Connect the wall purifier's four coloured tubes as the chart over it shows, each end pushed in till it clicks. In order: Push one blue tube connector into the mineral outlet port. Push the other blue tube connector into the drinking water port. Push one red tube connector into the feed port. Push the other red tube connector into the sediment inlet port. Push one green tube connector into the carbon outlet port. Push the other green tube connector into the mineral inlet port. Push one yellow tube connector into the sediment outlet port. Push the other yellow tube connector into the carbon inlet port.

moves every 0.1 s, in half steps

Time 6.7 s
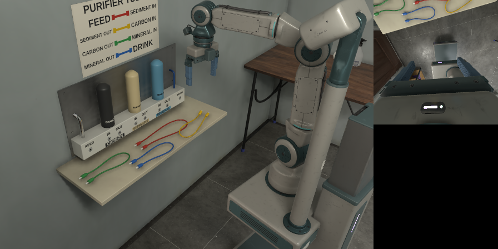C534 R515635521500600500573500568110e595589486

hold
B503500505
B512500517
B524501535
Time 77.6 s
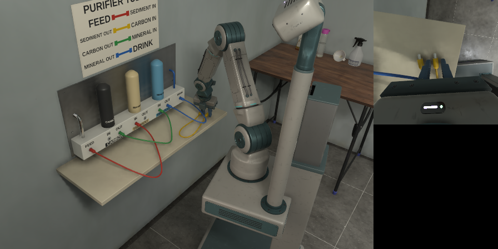C534 R529733619513595528590500457026e541606554

hold
R500504500499500502474
hold
hold
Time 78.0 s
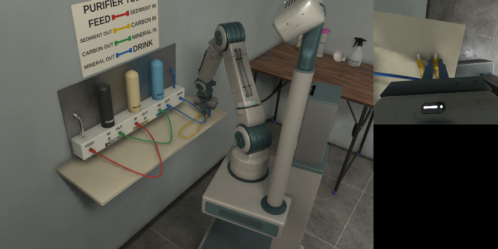C534 R529733619513595528590501457013e541606555

hold
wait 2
R498484501500500500500
R500460500500502500500
R508430494498508501500
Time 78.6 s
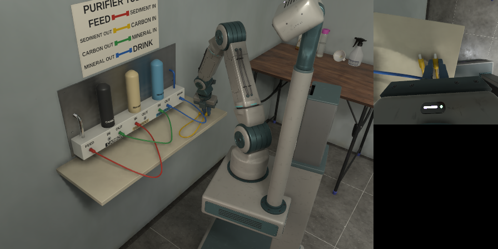C534 R529730619513595528590500457013e543604553

R517410486496514501500
R524398482495520503500
R527394481495522503500
R527392479495524503500
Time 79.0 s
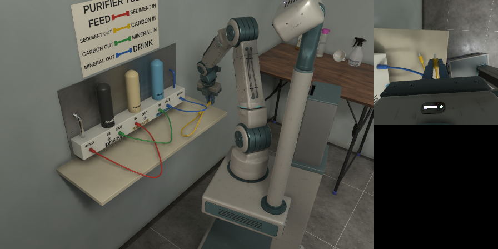C534 R533710616514596524584501446013e552597540

R525392480495524503500
R527392479494526505500
R527394479494526505500
R527394479494524505500
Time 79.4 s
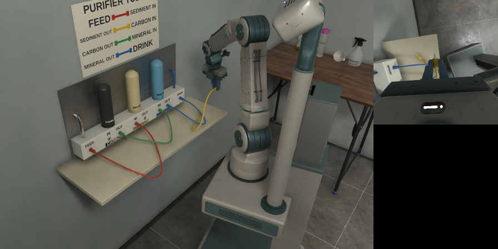C534 R539688611515597518574501432013e557592527

R527394481495524503500
R527392481495524503500
R527392481494524505500
R527394481496526505500
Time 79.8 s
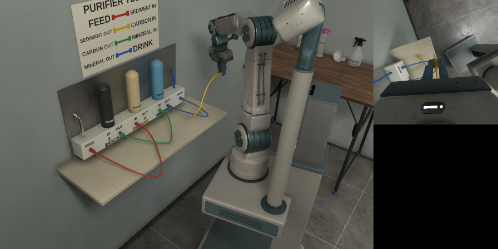C534 R544666607515598512561501421013e561590518

R527394481496526505500
R521394479497522503500
R514394475497520503500
R499394470497514503500
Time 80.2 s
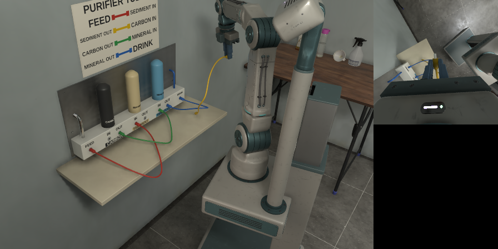C534 R548644603514599508547501412013e563589513

R483398466
R460410460498496499500
R441424455501488498500
R422444455501478496500
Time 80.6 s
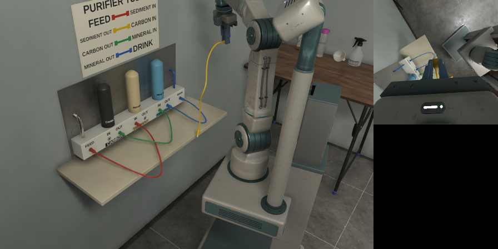C534 R541625595513599508548501412013e563589510

R411460456504470495500
R402472457504466495500
R400478457504464495500
R398482456504464495500
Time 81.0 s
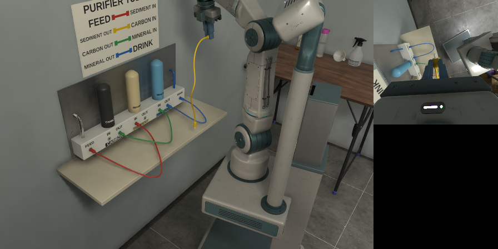C534 R522618585515598514567501426013e561589509

R398482456504464495500
R398480456506464495500
R398480456505462497500
R398482458505462497500
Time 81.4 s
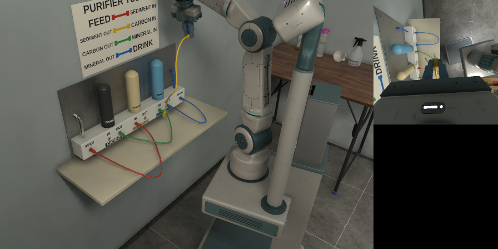C534 R501614576514597521584500445013e557589512

R398482458507462498500
R398482458507464498500
R398480456507464498500
R396480458507464498500e443516537
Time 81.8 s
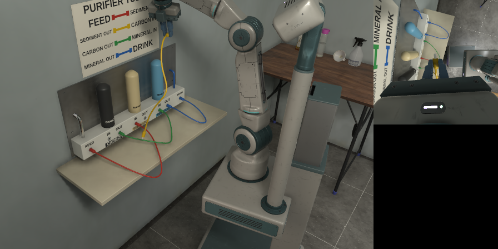C534 R481610567509595529595500469013e548591517

R396482458507462498500
R397488460506462500500
R395498460506458500500
R402522466506454500500
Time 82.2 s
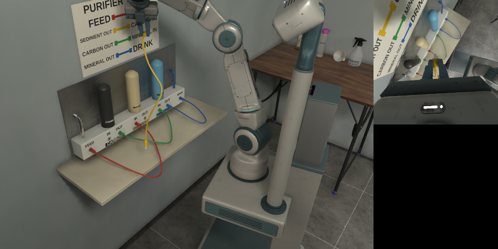C534 R459608559501594535600500496013e534596523

R413548476506454502500
R444578491504458501500
R471598506499462502500
R497608518498468501500
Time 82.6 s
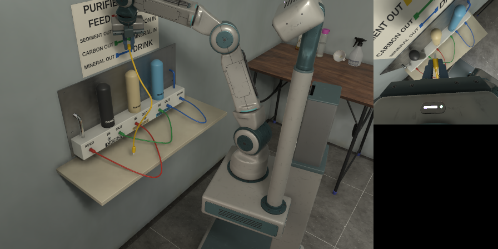C534 R446622556491593536597500526013e534596523

R512608522496474501500
R520608525496480499500
R521608527496482499500
R521608527496480499500
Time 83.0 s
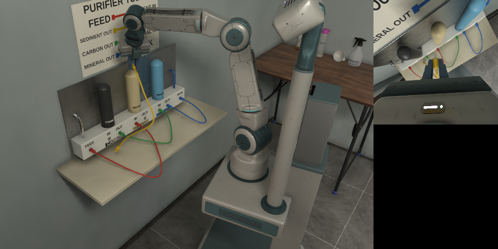C534 R449644561485594532591500541013e543593521

R523608526496480499500
R523606526496480499500
R521606525496480499500e506502521
R519606527499480498500
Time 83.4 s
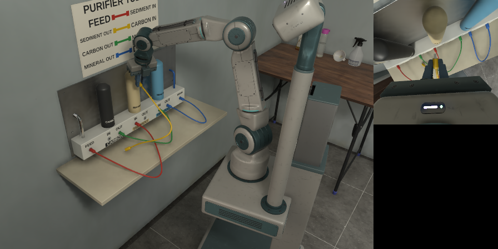C534 R453666566482594528584500554013e545592523

R521606527499482498500
R520606525496482499500
R521604525496480499500
R521606525497480497500
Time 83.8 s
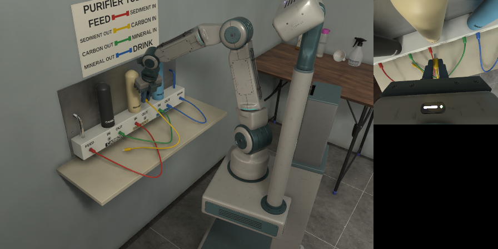C534 R457688572480595523576500565013e543595530

R521606525499480498500
R520604525499480498500
R518600524498482499500e479530561
R511586526498484499500
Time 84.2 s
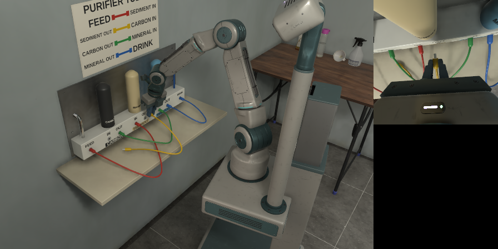C534 R461710577478596519566500575013e539600541

R500570527498488499500
R489544524
R484522518501496498500
R488506511
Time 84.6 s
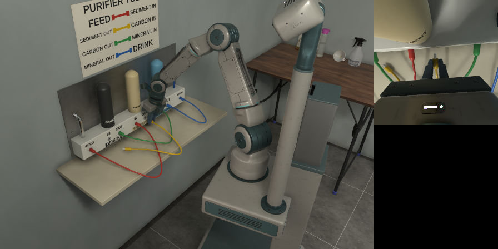C534 R459720582478596517562500579013e534605549

R496500505500500500500
hold
hold
R497500503
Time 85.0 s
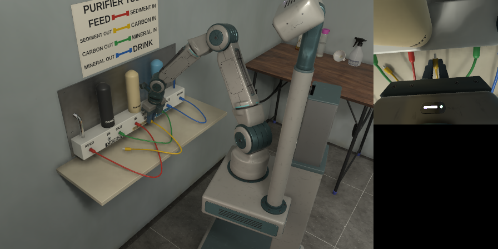C534 R459720582478596517561500579013e534606550

R494498506
R491498508
R492498506
R492500506
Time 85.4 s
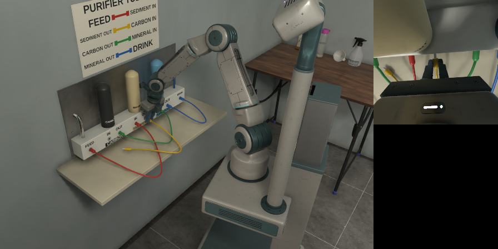C534 R457720584478596517562500579013e533606551

R492500506
R491500508
R492500506
R492500506
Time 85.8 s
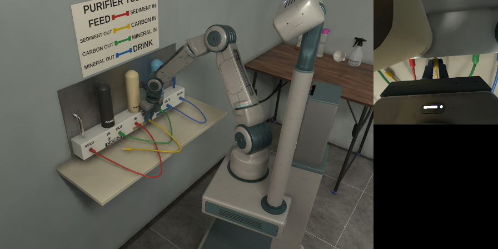C534 R456720585478596517562500579013e533607552

hold
hold
R492500506503500505500
R487502509506500508500
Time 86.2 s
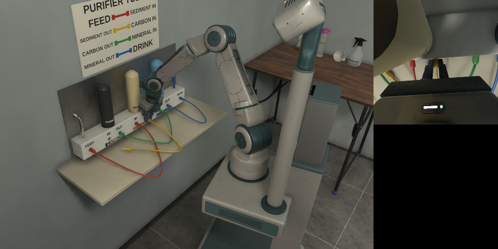C534 R456720585478596517562500579013e532607552

R484502512506500508500
R481502513505500506500
R481500513500500500500
R484498512497500497500
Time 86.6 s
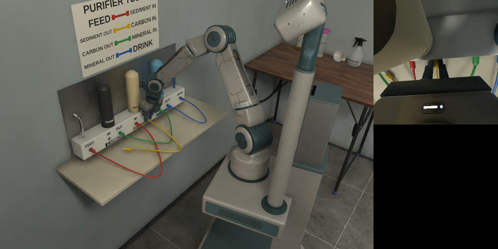C534 R455720586477596518562500579013e532608551

R489498507
R498500501
R500500500
R503500497
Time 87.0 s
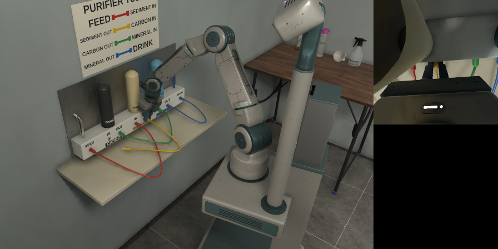C534 R455720586478596517562500578013e532608552

R503500497500498500500
hold
hold
R498500501503500503500
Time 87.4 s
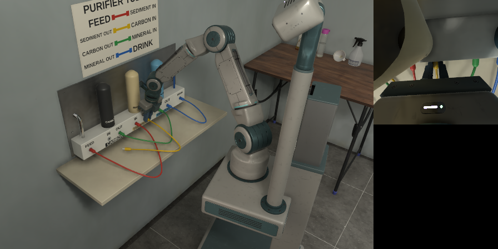C534 R455720586478596517561500579013e532608552

R494502505506500508500
R490502505506500508500
R489502507505500506500
R488500507502500501500
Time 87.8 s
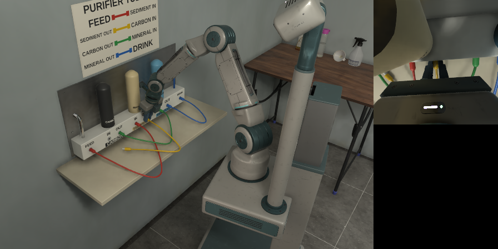C534 R455720586475595520562500579013e531607550

R488498507497500497500
R489498507494500494500
R489498507494498494500
hold
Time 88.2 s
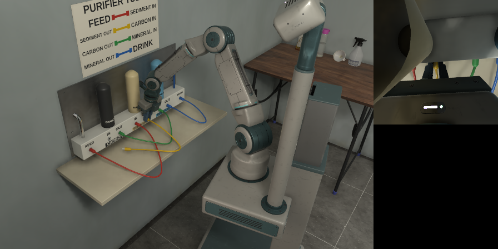C534 R455720586480597515562500579013e531609553

R489500509503500505500
R489500509505500506500
R487500509506500508500
hold
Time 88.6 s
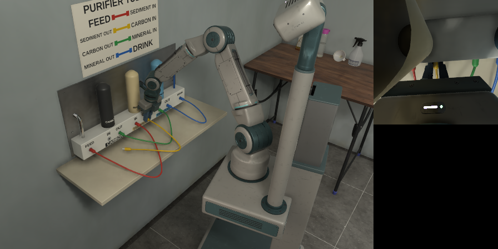C534 R455720586479596516562500579013e531608553

R487500509
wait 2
R493500504
R498500501501498502500
R501500498
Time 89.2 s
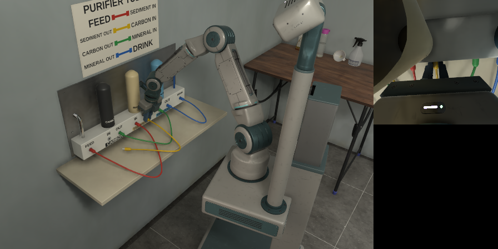C534 R455720586478596517562500579013e531608552

R503500497
R503500497500500500500
hold
hold
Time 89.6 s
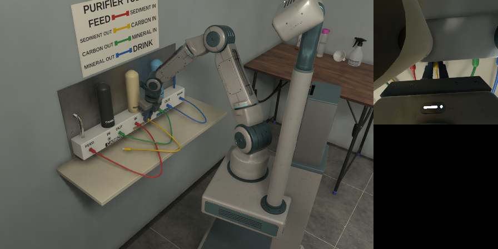C534 R455720586478596517561500579013e532608552

R503500497500500500513
hold
hold
hold
R501498498
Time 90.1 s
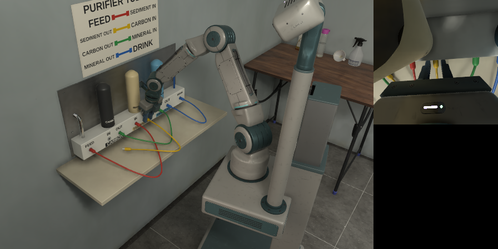C534 R455720586478596517561500579026e532607551

R502484492
R505468485500498500500e521486492
R494462465500490500500e519484485
R482466442498484499500
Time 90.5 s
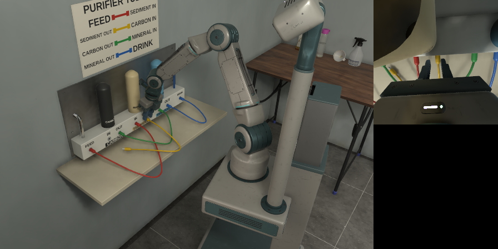C534 R455715582477596517559500580026e535605549

R462476413499476498500
R452484397501470498500
R446496389500466500500
R447502392498466499500
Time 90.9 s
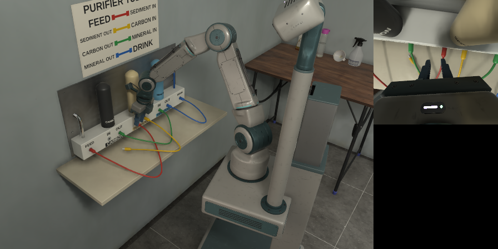C534 R447712563475596512542500591026e532603544

R453514402498470499500
R459526416500474500500e461518498
R471542439500482500500
R482550463500488500500
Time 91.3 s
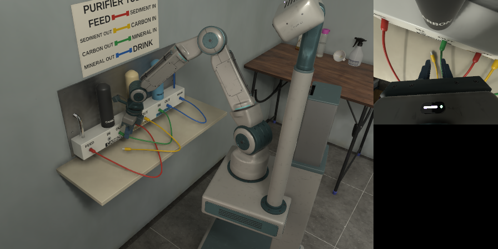C534 R438717545474596507525500597026e524607543

R492546485
R498532493
R501516498
hold
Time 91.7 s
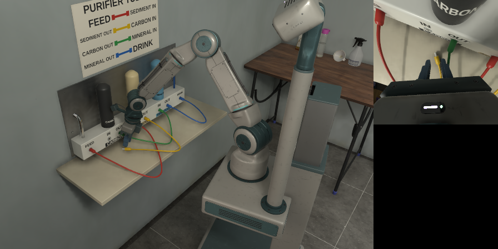C534 R437724543474596506523500597026e519609543

hold
hold
R500512500499502502500
R499526502500504506500
R500536500500504506500
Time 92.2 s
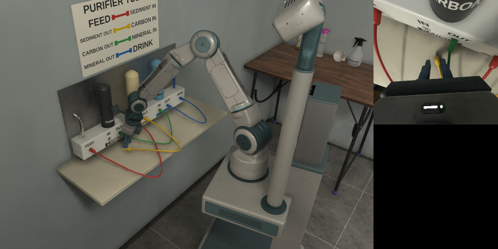C534 R437726543472596506524501597026e518610543

R500536500503502505500
R500532500501502502500
R502524501
R501514502
